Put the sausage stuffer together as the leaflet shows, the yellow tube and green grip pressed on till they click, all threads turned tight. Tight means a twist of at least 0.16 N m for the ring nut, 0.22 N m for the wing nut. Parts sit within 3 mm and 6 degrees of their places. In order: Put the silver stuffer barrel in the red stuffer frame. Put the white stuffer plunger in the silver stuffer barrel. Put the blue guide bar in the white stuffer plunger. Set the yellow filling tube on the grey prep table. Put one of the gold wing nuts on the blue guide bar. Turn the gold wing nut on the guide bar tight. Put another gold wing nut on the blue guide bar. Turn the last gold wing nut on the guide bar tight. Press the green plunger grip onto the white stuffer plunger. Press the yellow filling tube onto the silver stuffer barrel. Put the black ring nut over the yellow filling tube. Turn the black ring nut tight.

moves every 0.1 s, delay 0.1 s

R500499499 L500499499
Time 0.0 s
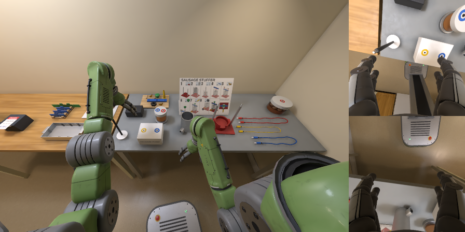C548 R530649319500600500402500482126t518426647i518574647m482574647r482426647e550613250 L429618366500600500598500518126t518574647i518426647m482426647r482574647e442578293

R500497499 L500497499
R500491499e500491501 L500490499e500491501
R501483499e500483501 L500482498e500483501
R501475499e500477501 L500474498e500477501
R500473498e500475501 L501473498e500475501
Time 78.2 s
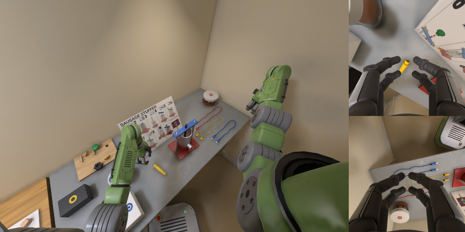C548 R630631385500600500412500452006t518489646i518511647m482511646r482489646e590578320 L456670325509599494511505599025t519520646i518479646m482480646r482520646e451616251

L440474516497451506500t500493498i500510497m500511497r500489496
L437483514498450506500t500503502i500495502m500495503r500506502
L435491513498451506500t500503501m500495502
L433499511498451506500
L433506509499452506500
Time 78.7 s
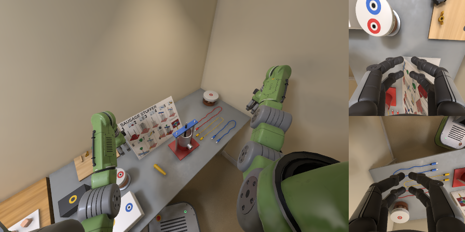C548 R630631385500600500412500452006t518489646i518511647m482511646r482489646e590578320 L425658333505600495430507571018t519517646i518484646m482484646r482516645e443612264

L433513506501454505500
L434518504501455504500
Re500498501 L437522502501458504500e472506514
L440523501502461503500
L447523500502465503500
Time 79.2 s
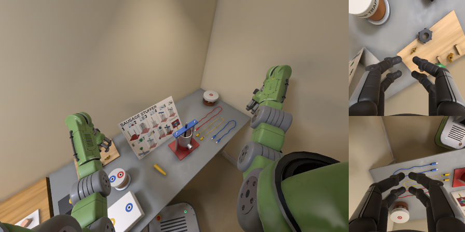C548 R630631385500600500412500452006t518489646i518511647m482511646r482489646e590578319 L390665337502600496400502494022t519519646i518481646m482481647r482519646e429615274

L453521500502469502500
L462518499502476502500
L470514499502482501500
L479511499501486501500
L485508499501490501500
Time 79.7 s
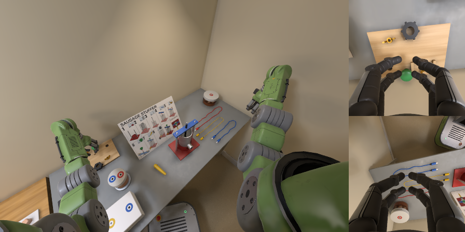C548 R631631385500600500412500452006t518489646i518511647m482511646r482489646e590578319 L368675337501600499416500445022t519519646i518481646m482481647r482519646e416616278

L491504499501495501500
L497501499501498501500
hold
hold
hold
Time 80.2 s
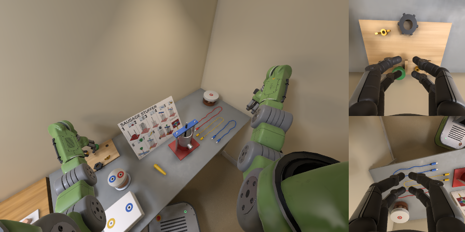C548 R631631385500600500412500452006t518489646i518511647m482511646r482489646e590578319 L363678337500600500422500437022t519519646i518481646m482481647r482519646e414616279

hold
hold
L501500499
hold
L500499499
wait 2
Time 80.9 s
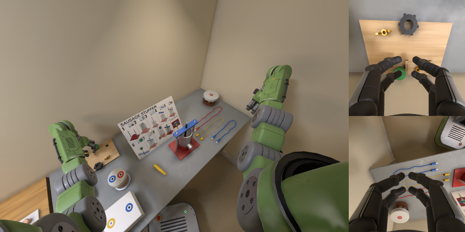C548 R631631385500600500412500452006t518489646i518511647m482511646r482489646e590578319 L364678338500600500422500437022t519519646i518481646m482481647r482519646e414616279

L500507499
L500515499
L500522499
L500525499
L499522498
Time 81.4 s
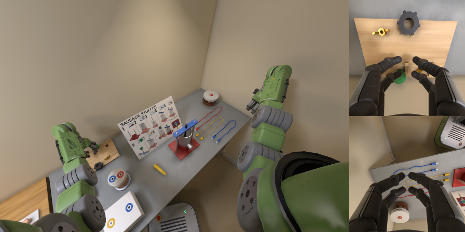C548 R630631385500600500412500452006t518489646i518511647m482511646r482489646e590578320 L364683338500600500422500437022t519519646i518481646m482481647r482519646e414617279

L500518498
L500515498
L500511499t500498500i500502500m500503500r500498500
L500506499t500495500i500504500m500505500r500496500
Li500504500
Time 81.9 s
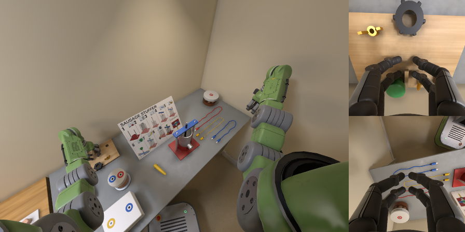C548 R631631385500600500412500452006t518489646i518511647m482511646r482489646e590578319 L363693338500600500422500437021t519519646i518481646m482481647r482518646e413618280

Lt500495500i500504500m500505500r500496500
Lt500495500i500504500m500505500r500496500
Li500504500m500505500r500496500
Lt500495500i500504500m500505500r500496500
Lt500495500i500505500m500505500r500501500
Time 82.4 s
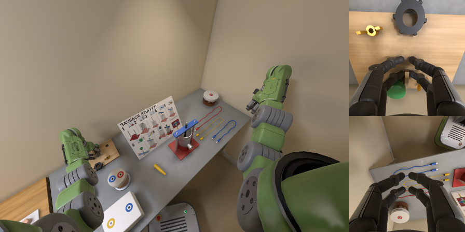C548 R630631385500600500412500452006t518489646i518511647m482511646r482489646e590578320 L363693338500600500422500437007t519511646i518487646m482488647r482513646e413618280

Lt500495500i500505500m500500499r500501500
L500501498t500496500i500505500m500500499
Lt500499500i500503500m500502499r500499500
Lt500491495i500514493m500517493r500485494
Lt500481489i500528483m500530484r500471485
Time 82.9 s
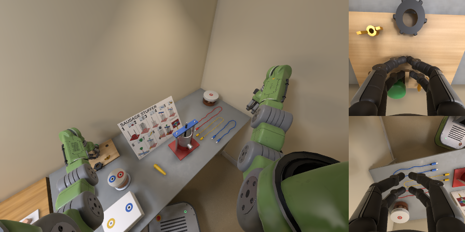C548 R630631385500600500412500452006t518489646i518511647m482511646r482489646e590578319 L363693338500600500422500437000t519506647i518492647m482489646r482513647e413618280

Lt500475483i500536474m500538475r500463476
Li500535475
hold
L500500497
L501500496t500477485
L503500494
L505499493
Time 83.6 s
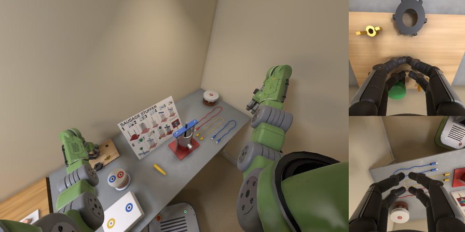C548 R631631385500600500412500452006t518489646i518511647m482511646r482489646e590578319 L364694337500600500422500437000t519503645i518494645m482491646r482511646e414619279

L507499491t500483489i500527482m500530482r500471483
L508499490t500489493i500518489m500521489r500480490
L508500490t500496497i500508495m500512495r500489495
L508500490t500502500i500499500m500504499r500497499
L507500491
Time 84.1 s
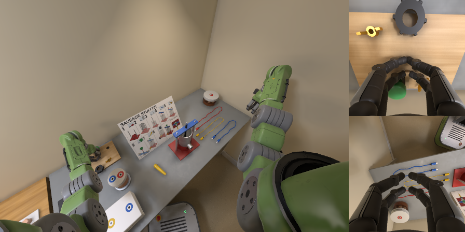C548 R631631385500600500412500452006t518489646i518511647m482511646r482489646e590578319 L368694333500600500422500437000t519505645i518493645m482491646r482512646e418623275

L506500491
L505500493m500505498
L504500494t500490495i500514493m500519491r500481492
Lt500481488i500527482m500531481r500468482
L501500497t500479487i500529480m500534478r500465479
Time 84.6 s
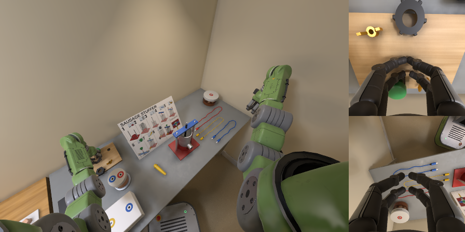C548 R631631385500600500412500452006t518489646i518511647m482511646r482489646e590578320 L370694330500600500422500437000t519505645i518494645m482491646r482512646e421625271

Lt500487492i500520488m500526485r500474486
Lt500494496i500510495m500517492r500484492
Lt500501500i500500501m500507498r500494498
Lt500503501i500497502m500504499r500496499
Li500497501
Lt500501500m500505498r500495498
Lt500490495i500513493m500518491r500481492
Lt500480489i500527483m500531481r500468482
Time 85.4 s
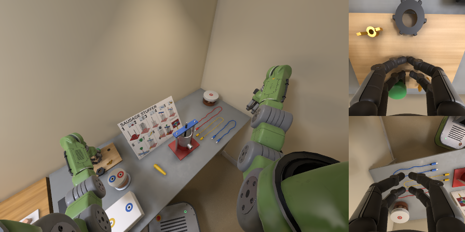C548 R630631385500600500412500452006t518489646i518511647m482511646r482489646e590578320 L370693329500600500422500437000t519508645i518492645m482491647r482513647e421626271

Lt500477486i500532478m500537475r500462476
L500500499t500484491i500523486m500530482r500470483
Lt500492495i500514492m500521489r500479490
Lt500496497i500508496m500515493r500485493
Lt500501499i500503498m500511495r500489495
L500499499t500510501i500492501m500500498r500498498
Lt500516502i500484503m500492500r500504500
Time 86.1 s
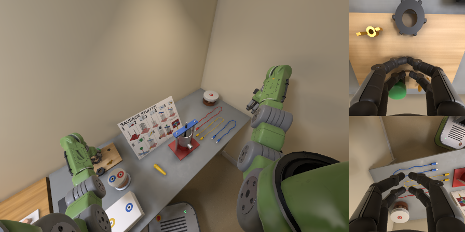C548 R630631385500600500412500452006t518489646i518511647m482511646r482489646e590578320 L371693329500600500422500437000t519506643i518494644m482491646r482512646e421626271

L499498499t500514503i500485504m500491501r500505501
L500490498t500507502m500492501r500505501
L500481498500501500500t500501501i500498501m500496501
L499478498500503500500t500499500m500499500r500501500
L496478499500506500500t500498500i500502500
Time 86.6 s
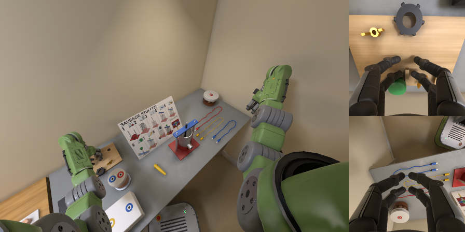C548 R631631385500600500412500452006t518489646i518511647m482511646r482489646e590578319 L371690329500600500422500438027t519521646i518479647m482482647r482518647e422625270

L491481500500513499500
L486483501500522499500t500500501i500502500m500502500r500498500
L479484502500530500500t500500499i500503499m500503499r500496499
L476484503500535500500t500491496i500516494m500515494r500484494
L477486503500534500500t500497500i500502500m500501500r500499500
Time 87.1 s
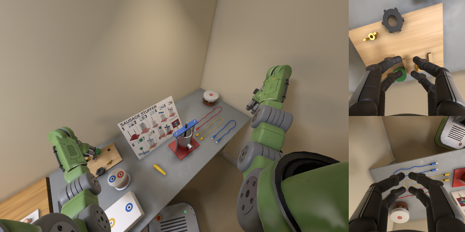C548 R630631385500600500412500452006t518489646i518511647m482511646r482489646e590578320 L365680330500600500406500465023t519520647i518481647m482484647r482516647e417620273

L480489502500529500500t500493498i500512496m500511496r500489496
L485493501500522500500t500504502i500494502m500493503r500507503
L490495501500516501500t500501501
L495497500500508501500t500502502
Li500497501r500504501
